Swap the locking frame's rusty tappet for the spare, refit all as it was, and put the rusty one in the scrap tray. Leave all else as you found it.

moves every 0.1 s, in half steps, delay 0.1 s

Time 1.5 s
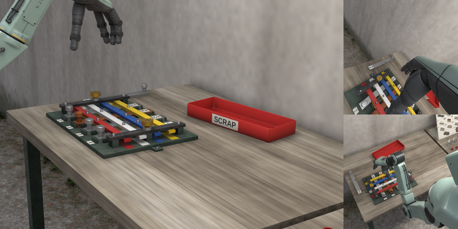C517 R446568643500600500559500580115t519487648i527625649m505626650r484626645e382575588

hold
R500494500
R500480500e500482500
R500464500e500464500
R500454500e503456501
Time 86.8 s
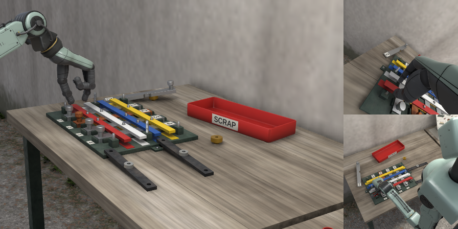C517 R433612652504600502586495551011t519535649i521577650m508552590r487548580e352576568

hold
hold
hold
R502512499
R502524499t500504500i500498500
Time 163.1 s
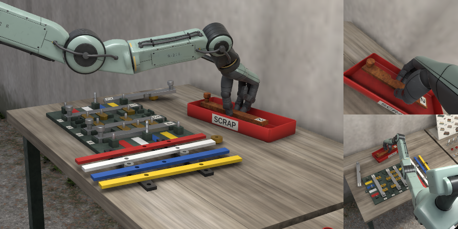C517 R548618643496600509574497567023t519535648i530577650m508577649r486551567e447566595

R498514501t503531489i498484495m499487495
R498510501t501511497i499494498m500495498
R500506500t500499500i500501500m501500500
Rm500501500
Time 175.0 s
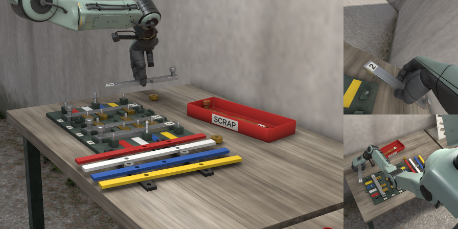C517 R478607695510599507479496598023t519534648i531576650m508577650r487552568e414535614

Re504466505
Re506470504
R500492500e503476503
Re506480504
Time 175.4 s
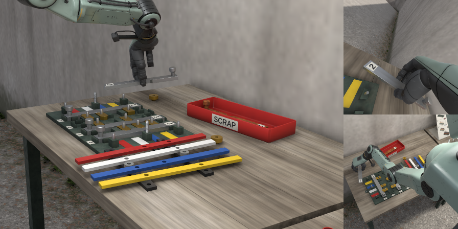C517 R478607695510599507479496598023t519534648i531576650m508577650r487552568e416527615

hold
hold
hold
hold
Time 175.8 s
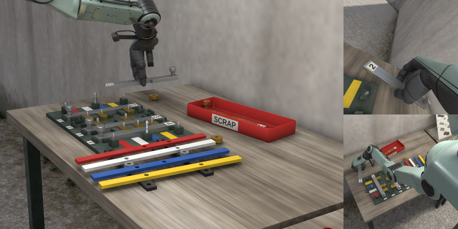C517 R478607695510599507479496598023t519534648i531576650m508577650r487552568e416526615

hold
R498492494500508500500
R496488489500516500500
R491490482500524500500
R491492478500530500500
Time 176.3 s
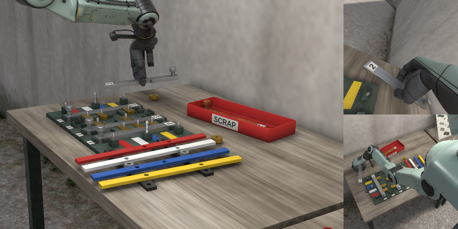C517 R477606694510599506487496599023t519534648i531576650m508577650r487552568e410532611

R490494476500534500500
R492492475499538498500
R492494475499538498500
R490494476500536500500
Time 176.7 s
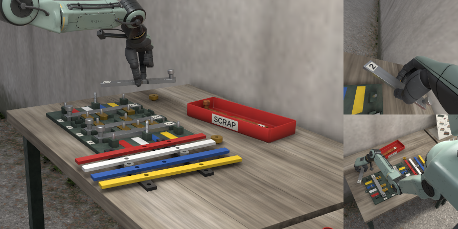C517 R475606688511599502514496599023t519534648i531576650m508577650r487552568e399541605

R490494474500536500500
R490494474500538500500
R490494474498538501500
R490492476497538499500
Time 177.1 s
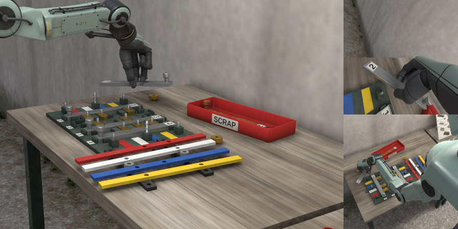C517 R473606682511599499542496591023t519534648i531576650m508577650r487552568e390547600

R490494476499538498500
R492494475500536500500
R490494476498536501500
R490494476498538501500
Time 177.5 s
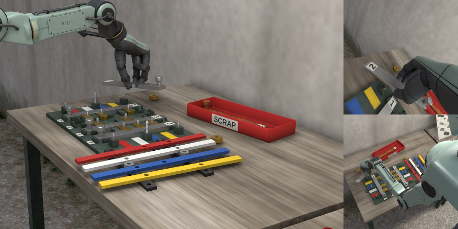C517 R472605677510599496566497575023t519534648i531576650m508577650r487552568e384550597

R492494475497538499500
R490494474497536499500
R490494474498536501500
R492494475498538501500
